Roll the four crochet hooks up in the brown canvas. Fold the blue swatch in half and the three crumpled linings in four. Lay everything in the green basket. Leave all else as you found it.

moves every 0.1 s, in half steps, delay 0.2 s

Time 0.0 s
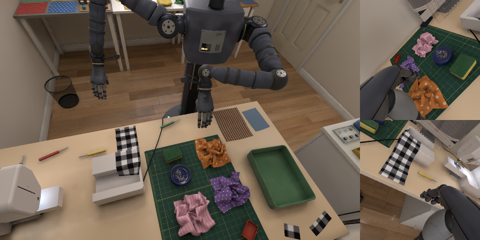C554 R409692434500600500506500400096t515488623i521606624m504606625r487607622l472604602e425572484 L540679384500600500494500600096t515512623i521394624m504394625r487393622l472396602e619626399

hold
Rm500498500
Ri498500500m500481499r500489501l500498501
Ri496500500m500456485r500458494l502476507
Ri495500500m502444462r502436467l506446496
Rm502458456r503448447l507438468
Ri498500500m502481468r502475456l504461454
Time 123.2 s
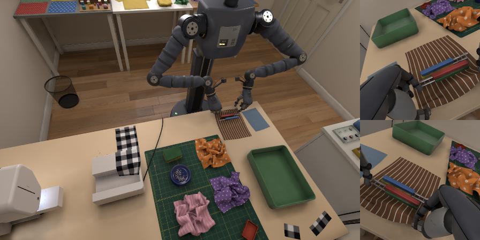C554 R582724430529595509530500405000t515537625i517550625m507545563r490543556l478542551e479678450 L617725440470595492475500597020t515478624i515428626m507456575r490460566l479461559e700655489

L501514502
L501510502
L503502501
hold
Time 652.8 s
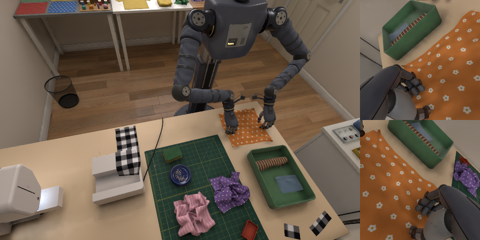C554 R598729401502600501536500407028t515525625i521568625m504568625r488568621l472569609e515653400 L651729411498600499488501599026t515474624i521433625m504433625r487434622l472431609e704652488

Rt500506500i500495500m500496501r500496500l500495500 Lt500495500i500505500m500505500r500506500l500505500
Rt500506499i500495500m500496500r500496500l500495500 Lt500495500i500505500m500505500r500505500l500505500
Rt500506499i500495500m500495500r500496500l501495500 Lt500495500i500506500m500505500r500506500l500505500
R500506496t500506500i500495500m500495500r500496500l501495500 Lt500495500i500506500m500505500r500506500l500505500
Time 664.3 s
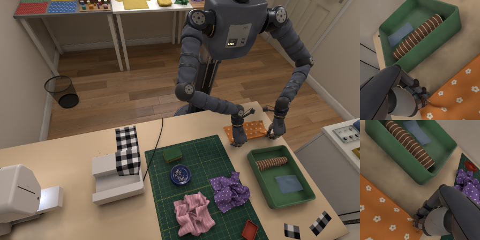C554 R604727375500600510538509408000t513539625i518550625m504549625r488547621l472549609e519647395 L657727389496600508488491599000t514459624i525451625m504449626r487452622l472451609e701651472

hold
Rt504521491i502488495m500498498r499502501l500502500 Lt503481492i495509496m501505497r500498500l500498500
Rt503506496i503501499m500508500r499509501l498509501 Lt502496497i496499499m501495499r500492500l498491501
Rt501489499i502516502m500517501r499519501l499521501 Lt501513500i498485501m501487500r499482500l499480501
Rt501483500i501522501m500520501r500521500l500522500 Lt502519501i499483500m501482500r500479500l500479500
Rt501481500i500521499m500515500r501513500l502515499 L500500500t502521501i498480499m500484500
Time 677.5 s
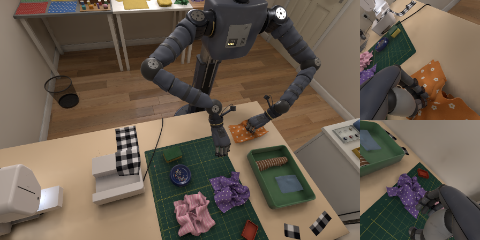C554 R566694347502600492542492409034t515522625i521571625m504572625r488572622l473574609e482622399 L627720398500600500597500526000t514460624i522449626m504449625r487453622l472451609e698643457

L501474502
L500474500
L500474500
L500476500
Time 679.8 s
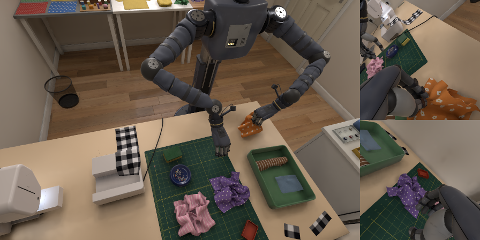C554 R566694347502600492542492409034t515522625i521571625m504572625r488572622l473574609e482622399 L627698397500600500597500526000t514460624i522449626m504449625r487453622l472451609e704632457

L499466498
L500470500
L500474500
L502482499
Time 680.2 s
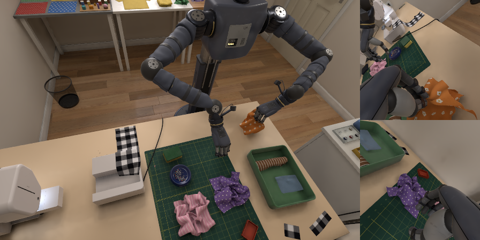C554 R566694347502600492542492409034t515522625i521571625m504572625r488572622l473574609e482622399 L627691397500600500597500526000t514460624i522449626m504449625r487453622l472451609e705630457

L502488499
L500492500
hold
hold
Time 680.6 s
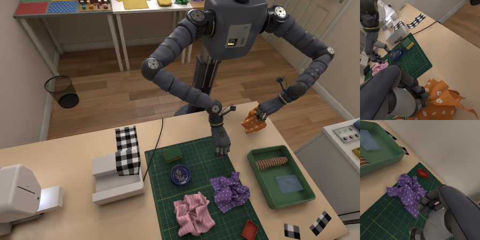C554 R566694347502600492542492409034t515522625i521571625m504572625r488572622l473574609e482622399 L627687397500600500597500526000t514460624i522449626m504449625r487453622l472451609e705629457

hold
hold
hold
hold
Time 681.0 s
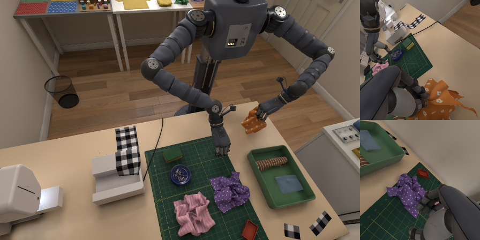C554 R566694347502600492542492409034t515522625i521571625m504572625r488572622l473574609e482622399 L627687397500600500597500526000t514460624i522449626m504449625r487453622l472451609e705628457

L500500500
hold
hold
hold
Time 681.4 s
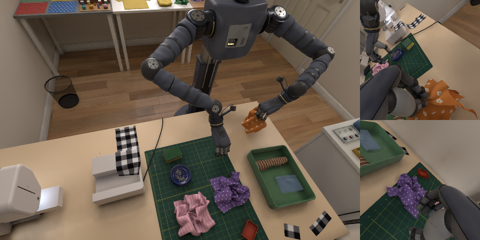C554 R566694347502600492542492409034t515522625i521571625m504572625r488572622l473574609e482622399 L627687397500600500597500526000t514460624i522449626m504449625r487453622l472451609e705628457

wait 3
Re499500498 L500498500e502502499
R500498500e497506499 Le504506498
Re496512500 Le504512498
Re496514500 Le504516498
Re494518501 Le504518498
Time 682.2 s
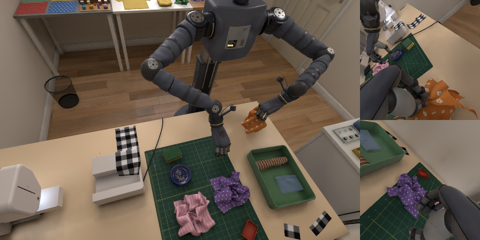C554 R566694347502600492542492409034t515522625i521571625m504572625r488572622l473574609e482623399 L627687397500600500597500526000t514460624i522449626m504449625r487453622l472451609e705629456

Re494520501 L500498500e504520498
Re494520501 Le504522498
Re494522501 Le504524498
Re494524501 Le503524496
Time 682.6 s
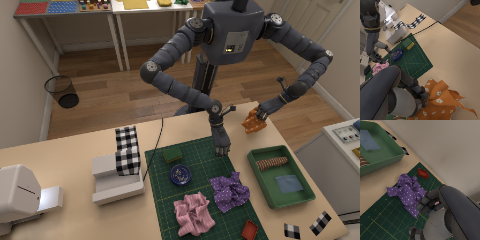C554 R566694347502600492542492409034t515522625i521571625m504572625r488572622l473574609e481627399 L627687397500600500597500526000t514460624i522449626m504449625r487453622l472451609e706633456

Re494524501 Le503524496
Re496524500 Le503524496
Re496524502 Le501524497
Re496522502 Le501522497
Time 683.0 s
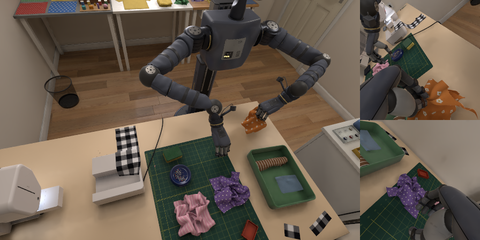C554 R566694347502600492542491409034t515522625i521571625m504572625r488572622l473574609e479633400 L627687397500600500597500526000t514460624i522449626m504449625r487453622l472451609e707639455

R500500500e496522502 L500500500e501520497
Re498520501 Le501520497
Re498516501 L500500500e501516497
L500502500e498516496
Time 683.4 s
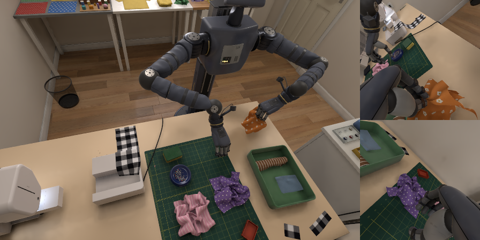C554 R566694347502600492542492409034t515522625i521571625m504572625r488572622l473574609e479638400 L627687397500600500597500526000t514460624i522449626m504449625r487453622l472451609e707644455

Re500510500 Le499510498
R500500500
hold
hold
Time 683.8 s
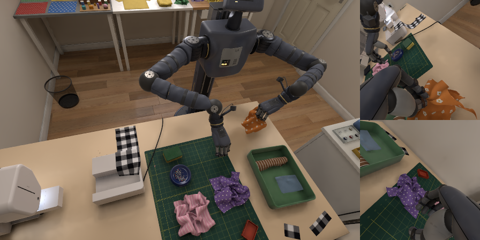C554 R566694347502600492542492409034t515522625i521571625m504572625r488572622l473574609e478640400 L627687397500600500597500526000t514460624i522449626m504449625r487453622l472451609e707646455

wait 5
L501496497500498500500
L503492492498494501500
L503486485496486500500
L505482479496480500500
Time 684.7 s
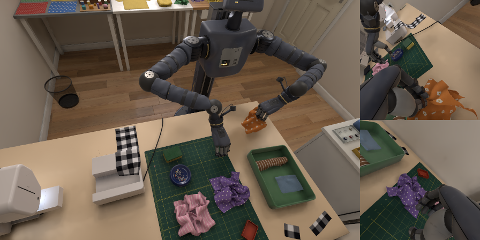C554 R566694347502600492542492409034t515522625i521571625m504572625r488572622l473574609e478640400 L627687396500600500597500526000t514460624i522449626m504449625r487453622l472451609e707646455

L507478474496476500500
L508476471496474500500
L508476469496472500500
L508478467495472498500
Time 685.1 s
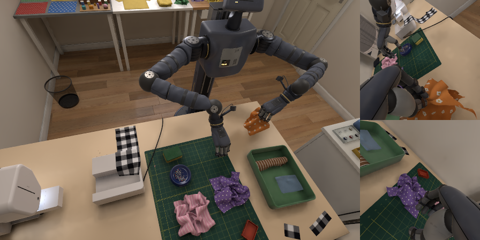C554 R566694347502600492542492409034t515522625i521571625m504572625r488572622l473574609e478640400 L628682391500600497591501541000t514460624i522450626m504449625r487453622l472451609e708643455

L508480467493472499500
L508482467494472501500t505471486m500508496
L508486467494472501500
L507488465493472499500
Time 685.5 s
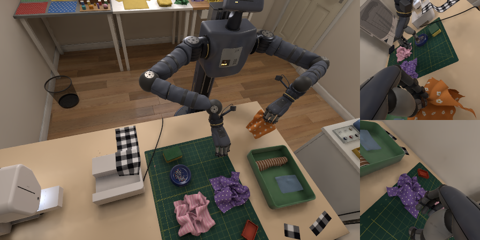C554 R566694347502600492542492409034t515522625i521571625m504572625r488572622l473574609e478640400 L630678384501600493581503559000t514460624i522450626m504449625r487453622l472451609e707641454

L507492465493474499500e494486489
L508496467492474502500
L508496467488474504500
L508496467488474504500
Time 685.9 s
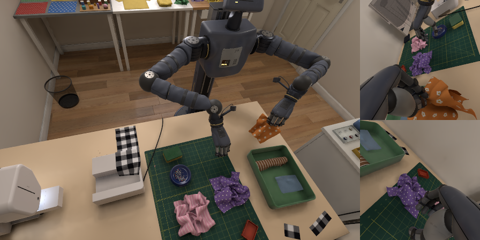C554 R566694347502600492542492409034t515522625i521571625m504572625r488572622l473574609e478640400 L631676376503599489567506574000t513459624i522449626m503449625r487453622l472451609e706639452

L508498467488474504500
L508498467488472504500
L507498465488472504500
L507498465488474504500
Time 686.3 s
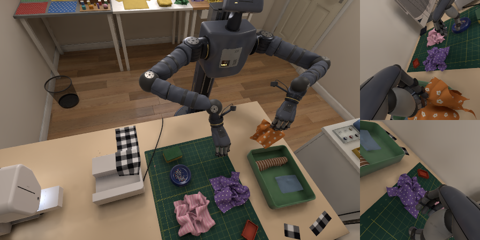C554 R566694347502600492542492409034t515522625i521571625m504572625r488572622l473574609e478640400 L633675368502598481551515585000t513459624i522449626m503449625r487453622l472451609e705640450

L507500465488474504500
L508500464488474504500
L507498462488474502500
L509498461488474502500
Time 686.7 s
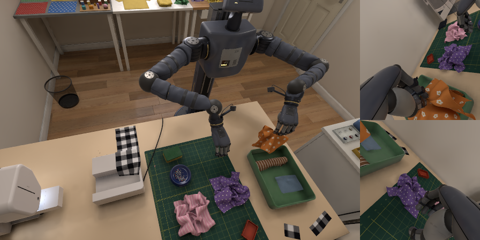C554 R566694347502600492542492409034t515522625i521571625m504572625r488572622l473574609e478640400 L634675360504597474533523592000t513459624i522449626m503449625r487453622l472451609e702642447

L508500460488474504500
L509502457488474504500e478506475
L511500452488474504500
L512500449486476503500
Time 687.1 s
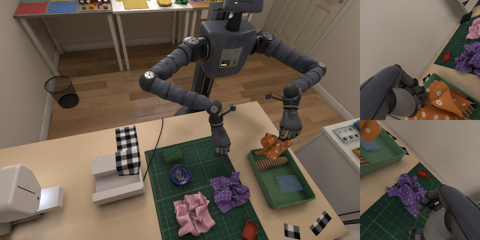C554 R566694347502600492542492409034t515522625i521571625m504572625r488572622l473574609e478640400 L636675351507594467514532594000t513459624i522449626m503449625r487453622l472451609e698645442

L513504446483482502500
L513508443483486502500
L516510440483486502500
L515512438483488502500
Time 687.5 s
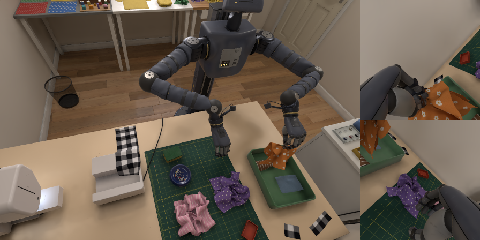C554 R566694347502600492542492409034t515522625i521571625m504572625r488572622l473574609e478640400 L639675341510591460500540592000t513459624i522449626m503449625r487453622l472451609e694647438

L513514439483490502500e472520481
L513514443483490502500e468518478
L514512450485490501500e469518480
L511510456487492500500e474514484
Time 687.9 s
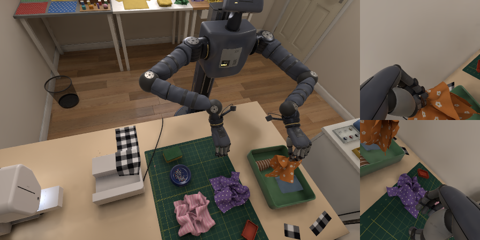C554 R566694347502600492542492409034t515522625i521571625m504572625r488572622l473574609e478640400 L642677326513585449490552585000t513459624i522449626m503449625r487453622l472451609e686653432

L508508469491496500500e480512488
L505506479494496501500e484510490
L503502489
hold
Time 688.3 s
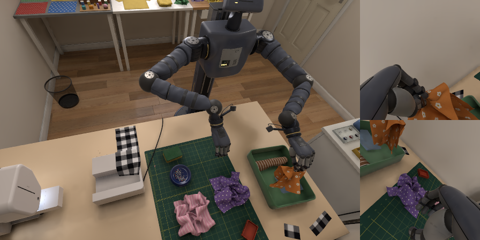C554 R566694347502600492542492409034t515522625i521571625m504572625r488572622l473574609e478640400 L644679318515582444486558580000t513459624i522449626m503449625r487453622l472451609e682655430

hold
hold
hold
hold
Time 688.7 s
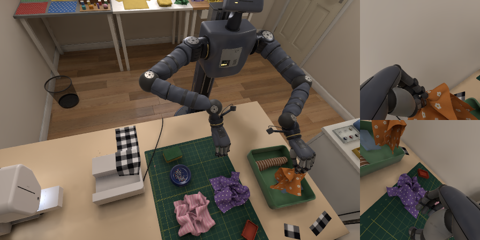C554 R566694347502600492542492409034t515522625i521571625m504572625r488572622l473574609e478640400 L645680316515581443484559579000t513459624i522449626m503449625r487453622l472451609e681655430

hold
hold
hold
hold
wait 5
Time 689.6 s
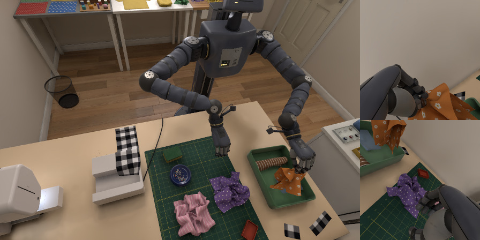C554 R566694347502600492542492409034t515522625i521571625m504572625r488572622l473574609e478640400 L645680316515581443484559579000t513459624i522449626m503449625r487453622l472451609e681655430

L498496513503500501500
L495492525505500502500
L493488531507500501500
L494488532507500501500
L493488535508500503500
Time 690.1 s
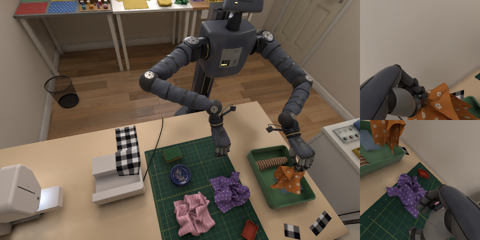C554 R566694347502600492542492409034t515522625i521571625m504572625r488572622l473574609e478640400 L644679319514582445484557580000t513459624i522449626m503449625r487453622l472451609e682655430

L492490536509500504500
L493490538508500503500
L492490540510500502500e516484510
L493492542511500503500e516484510
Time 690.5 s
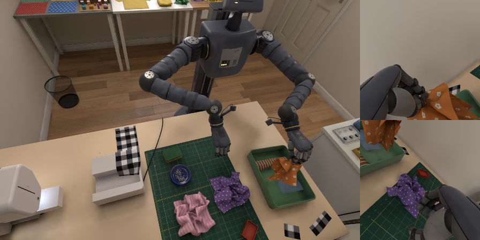C554 R566694347502600492542492409034t515522625i521571625m504572625r488572622l473574609e478640400 L642677327513586450483552584000t513459624i522449626m503449625r487453622l472451609e687653433

L492492540511500503500e517486511
L493492542511500503500
L492492545513500502500
L491496548513500502500
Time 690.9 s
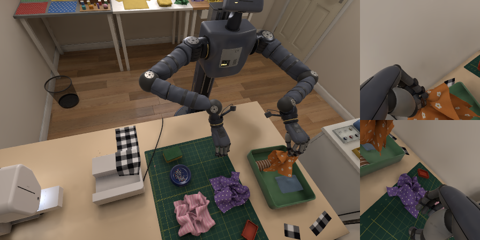C554 R566694347502600492542492409034t515522625i521571625m504572625r488572622l473574609e478640400 L641675335511589455482546587000t513459624i522449626m503449625r487453622l472451609e690651435

L491498548513500502500
L490498550511500503500
L491500552511500503500
L491502557513500502500e516490514
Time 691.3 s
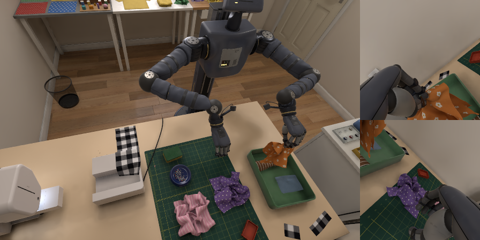C554 R566694347502600492542492409034t515522625i521571625m504572625r488572622l473574609e478640400 L639674347509593464482537591000t513459624i522449626m503449626r487453622l472451609e693650438

L489502562513500502500
L489502562511500503500
L489504557513500502500
L491506552513500502500
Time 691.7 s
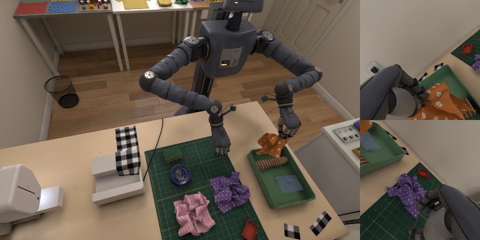C554 R566694347502600492542492409034t515522625i521571625m504572625r488572622l473574609e478640400 L637675358508595471481530593000t513459624i522449626m503449626r487453622l472451609e696648440

L492506545513500502500
L493508535511500503500
L495512525511500503500
L497520515e505500504
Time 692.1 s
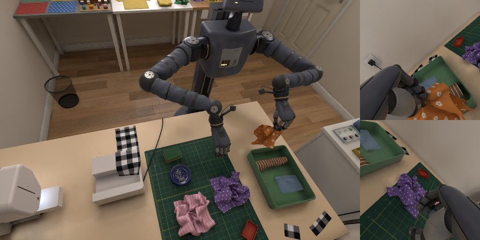C554 R566694347502600492542492409034t515522625i521571625m504572625r488572622l473574609e478640400 L635676370506598479480522596000t513459624i522449626m503449626r487453622l472451609e698649442

L497530511504500500500
L497538508503500501500
L497544508503500501500
L499546507503500501500
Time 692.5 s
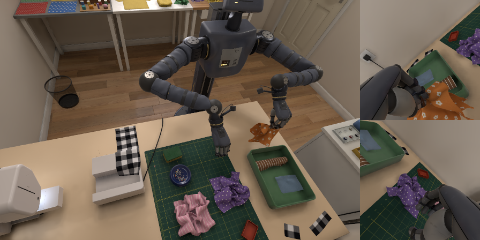C554 R566694347502600492542492409034t515522625i521571625m504572625r488572622l473574609e478640400 L634681375504599484480516597000t513459624i522449626m503449626r487453622l472451609e698651444

L498546505503500501500
L497540508
L496534513
L496528518
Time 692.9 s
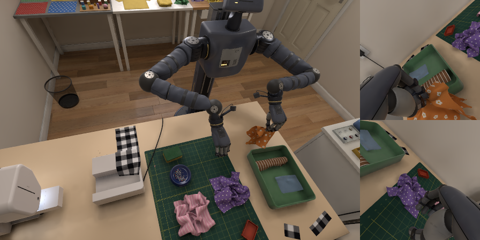C554 R566694347502600492542492409034t515522625i521571625m504572625r488572622l473574609e478640400 L634691376504599486480514597000t513459624i522449626m503449626r487453622l472451609e699656445

L495524521
L492522524
L493522526e504506507
L492520529
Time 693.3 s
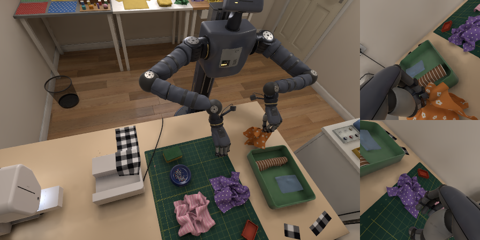C554 R566694347502600492542492409034t515522625i521571625m504572625r488572622l473574609e478640400 L633696379504599486480514597000t513459624i522449626m503449626r487453622l472451609e699659447

L492518529
L492520529
L492520529
L492520529
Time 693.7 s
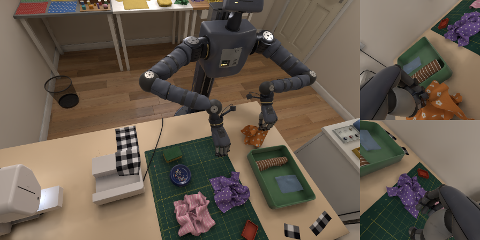C554 R566694347502600492542492409034t515522625i521571625m504572625r488572622l473574609e478640400 L631701386504599486480515597000t513459624i522449626m503449626r487453622l472451609e699661449

L493522526
L492522524
L492522524
L492522524
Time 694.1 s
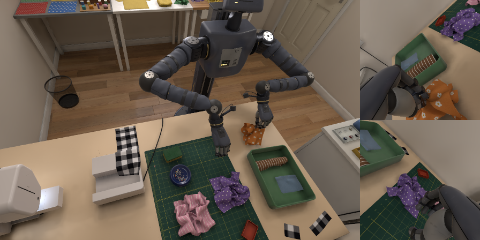C554 R566694347502600492542492409034t515522625i521571625m504572625r488572622l473574609e478640400 L630706392504599486480515597000t513459624i522449626m503449626r487453622l472451609e699665451

L494522523
L494522523
L494522523e500508504
L496522522
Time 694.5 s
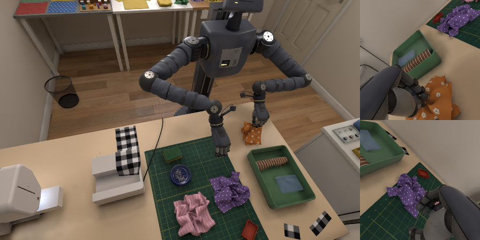C554 R566694347502600492542492409034t515522625i521571625m504572625r488572622l473574609e478640400 L628711397504599486480515597000t513459624i522449626m503449626r487453622l472451609e699668452

L495520521
L493520522
L493518522
L495518521
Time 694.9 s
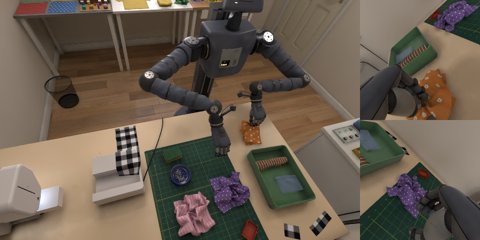C554 R566694347502600492542492409034t515522625i521571625m504572625r488572622l473574609e478640400 L627715402504599486480515597000t513459624i522449626m503449626r487453622l472451609e699671454

L494516519
L494516519
L494516519
L496516518
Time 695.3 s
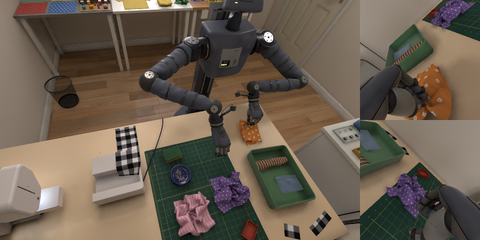C554 R566694347502600492542492409034t515522625i521571625m504572625r488572622l473574609e478640400 L626719406504599486480514597000t513459624i522449626m503449626r487453622l472451609e698674455

L496514518
L495514516
L495514516
L496512513
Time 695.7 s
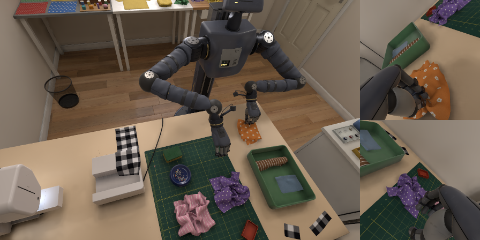C554 R566694347502600492542492409034t515522625i521571625m504572625r488572622l473574609e478640400 L625722410504599486480514597000t513459624i522449626m503449626r487453622l472451609e698676457

L498510513
L498510513e498502501
L498510513
L497506508
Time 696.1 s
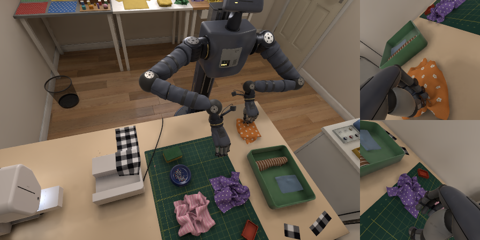C554 R566694347502600492542492409034t515522625i521571625m504572625r488572622l473574609e478640400 L624725413504599486480514597000t513459624i522449626m503449626r487453622l472451609e697678458

hold
hold
hold
hold
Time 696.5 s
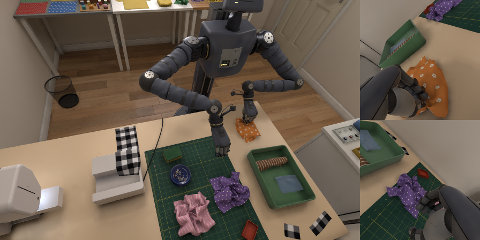C554 R566694347502600492542492409034t515522625i521571625m504572625r488572622l473574609e478640400 L624726414504599486480514597000t513459624i522449626m503449626r487453622l472451609e697678458

hold
Lt505474488i497515493m501507496r500499500l500499500
Lt504488494i498504497m501499498r499491501l499493501
Lt502508499i498489500m501488499r499484501l499483501
Lt502518501i497480501m501487499r500481501l500480500
Lt503521502i498480500m501485500r501489499l501486499
Lt501514502i499488500m500491501r501491499l501492499
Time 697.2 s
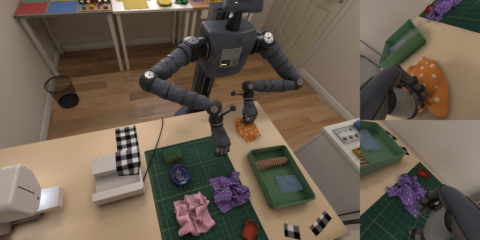C554 R566694347502600492542492409034t515522625i521571625m504572625r488572622l473574609e478640400 L624726414504599486480514597008t514463623i522441625m504439625r487439623l471436610e697678458

Lt500505501i499496500l501497500
hold
Lt500499500i500501500
hold
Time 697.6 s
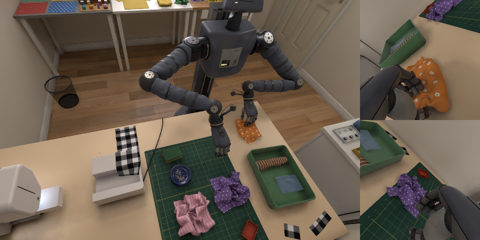C554 R566694347502600492542492409034t515522625i521571625m504572625r488572622l473574609e478640400 L624726414504599486480514597031t515476625i521430625m504430626r488430622l472428609e697678458

L500498500
L500494500
L500490500
L499488503503500501500
L499484507
L500476509503500501500
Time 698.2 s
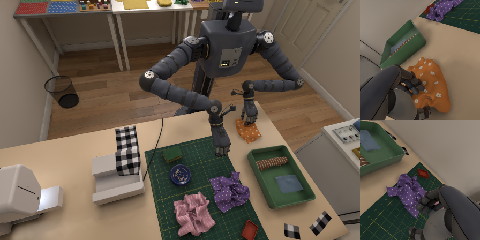C554 R566694347502600492542492409034t515522625i521571625m504572625r488572622l473574609e478640400 L624725414504599486480514597030t515476625i521431625m504430626r488430622l472428609e697678457

L501466511503500501500
L505458509507500501500
L510454506510500502500e515468490
L517458502511502503500
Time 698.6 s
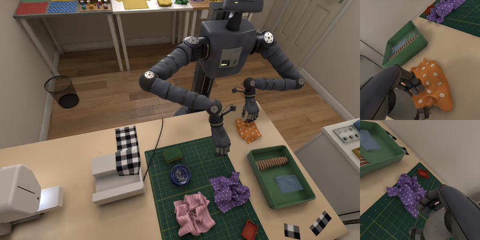C554 R566694347502600492542492409034t515522625i521571625m504572625r488572622l473574609e478640400 L624719416503599489480511597030t515476625i521431625m504430626r488430622l472428609e698676457

L515472499508502503500
L508488498
L502498499503500501500
hold
